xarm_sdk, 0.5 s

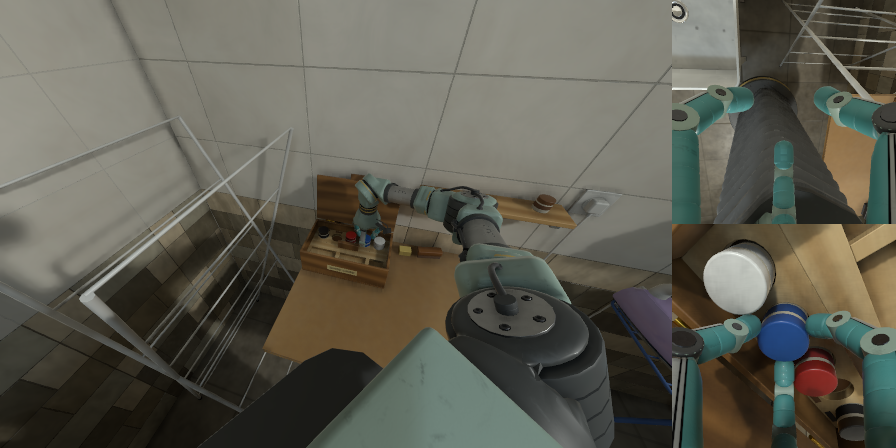R 496 -511 103, 5 -9 -99, 46 89 -5, 40, tips 0 -29 147, 25 13 146, -23 14 147. L 332 299 515, 26 0 -97, 91 -34 24, 55, tips 0 35 147, 30 -18 147, -31 -18 147. Base. Head -38 42. Camera 91 -52 719, 58 -46 -67, -61 -79 0
right.set_servo_cartesian([496.1, -510.6, 102.9, -176.9, 5.1, 153.0])
right.set_gripper_position(241)
right.move_thumb(0.0, -29.0, 146.5)
right.move_index(25.2, 13.4, 146.1)
right.move_middle(-23.3, 13.7, 146.8)
left.set_servo_cartesian([331.5, 298.6, 515.4, 165.9, -5.1, 70.6])
left.set_gripper_position(327)
left.move_thumb(0.0, 35.2, 146.7)
left.move_index(30.2, -18.1, 146.5)
left.move_middle(-30.7, -17.9, 146.7)
base.move(0.0, 0.0, 0.0)
head.move(-37.9, 42.1)

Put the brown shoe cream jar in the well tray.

right.set_servo_cartesian([493.9, -509.6, 135.9, -176.9, 5.1, 153.0])
right.set_gripper_position(259)
right.move_thumb(0.0, -30.5, 146.4)
right.move_index(26.4, 14.0, 146.1)
right.move_middle(-26.0, 15.3, 146.8)
left.set_servo_cartesian([331.4, 298.4, 515.5, 165.9, -5.0, 70.6])
left.set_gripper_position(329)
left.move_thumb(0.0, 35.3, 146.7)
left.move_index(30.0, -18.1, 146.5)
left.move_middle(-31.0, -18.1, 146.6)
